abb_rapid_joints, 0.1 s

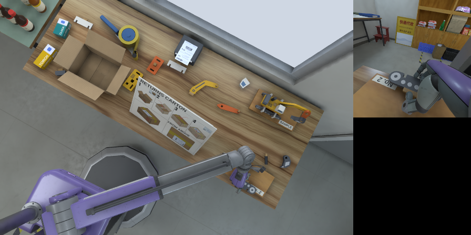R joints 47 75 302 -43 -91 155, 444 -650 44, -5 -48 -88, -99 11 -1, 19, tips 16 20 106, 17 76 105, 7 32 73, -8 29 67, -17 31 59. Torso joints 694. Base. Camera 467 -245 1416, 10 4 -99, 43 -90 1
MoveAbsJ [47.1,75.2,301.5,-42.7,-90.9,155.0], vmax, fine, tool0;
g_MoveTo 18.7;
Set_thumb [16.3,20.4,105.9];
Set_index [17.0,75.7,104.7];
Set_middle [6.7,32.4,72.9];
Set_ring [-7.7,28.7,66.5];
Set_little [-16.8,31.0,59.0];
Set_torso [694.3];
Set_base [0.0,0.0,0.0];

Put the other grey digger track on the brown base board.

MoveAbsJ [47.0,74.2,309.4,-43.2,-91.0,155.7], vmax, fine, tool0;
g_MoveTo 3.9;
Set_thumb [16.3,24.0,104.9];
Set_index [17.2,71.7,103.6];
Set_middle [6.8,32.3,73.5];
Set_ring [-7.8,28.7,64.8];
Set_little [-16.2,31.1,59.9];
Set_base [-0.1,-0.3,0.0];
